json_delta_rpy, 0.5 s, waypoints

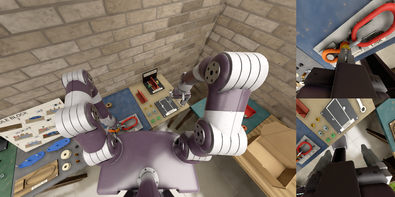R 356 -209 286, 0 0 -100, 0 -100 0, 94. L 240 254 87, -1 0 -100, -31 -95 1, 8. Base. Camera 11 -1 879, 53 -1 -85, -2 -100 0

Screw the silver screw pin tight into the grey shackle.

{"right": {"position": {"x": 0.6, "y": 0.3, "z": -0.1}}, "left": {"position": {"x": -0.9, "y": -0.6, "z": -1.7}, "rotation": {"roll": -0.4, "pitch": -0.4, "yaw": -63.5}, "grip": 0.01}, "base": {"forward": -0.2, "left": -0.4, "turn_left": -0.1}}
